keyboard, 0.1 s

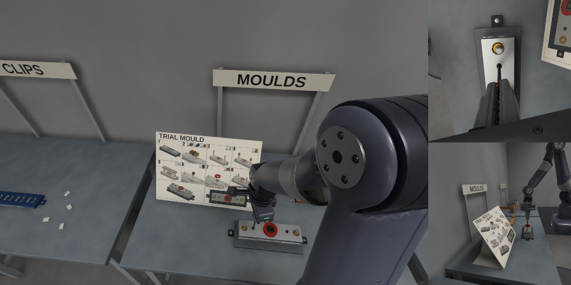R 140 639 313, 4 100 1, -15 0 99, 4. Base. Camera 796, 0 69 72, 100 0 0

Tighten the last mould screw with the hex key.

> q13 x4
